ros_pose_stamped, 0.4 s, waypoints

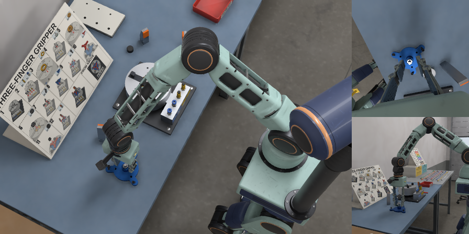R 460 218 52, 0 0 -100, 100 2 0, 40. Base. Camera 49 682 1849, 17 -35 -92, -89 -47 1
pose: {position: {x: 0.4605, y: 0.2184, z: 0.0516}, orientation: {x: 0.700, y: 0.714, z: 0.002, w: 0.001}}
gripper: {position: 0.0396}
base: {forward: 0.0000, left: 0.0000, turn_left: 0.000}

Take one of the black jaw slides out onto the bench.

pose: {position: {x: 0.4639, y: 0.1846, z: 0.1118}, orientation: {x: 0.729, y: 0.684, z: -0.001, w: 0.001}}
gripper: {position: 0.0276}
base: {forward: -0.0001, left: 0.0002, turn_left: 0.000}
